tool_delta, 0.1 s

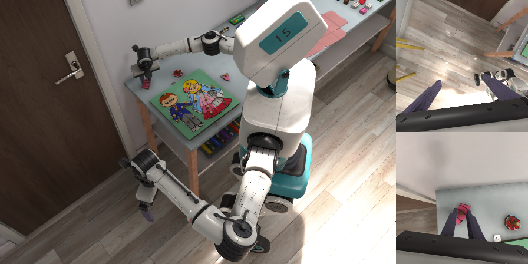R -295 1269 1148, -15 94 31, 90 0 44, 27. L -156 1038 410, 0 100 0, 28 0 96, 128. Base. Camera 1304, -2 84 54, 100 2 0

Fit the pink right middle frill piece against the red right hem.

R497500508500500499473
